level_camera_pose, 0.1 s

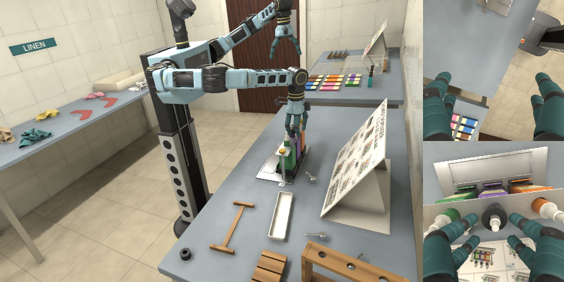R 265 518 988, -1 100 1, 60 0 80, 42, tips 18 -29 131, 19 29 131, -19 29 131, -19 -29 131. L 316 285 1353, 0 100 0, -99 0 15, 112, tips 19 66 131, 19 -67 131, -19 -66 131, -19 66 131. Base. Camera 686, -8 46 89, 99 17 0
R566629497499600501560500580042t500500500i500500500m500500500r500500500 L579571588500600500401500515112t500500500i500500500m500500500r500500500 B500500500

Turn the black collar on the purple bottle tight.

R566630500500600500506500600043 L579571588500600500401500515111r500499500
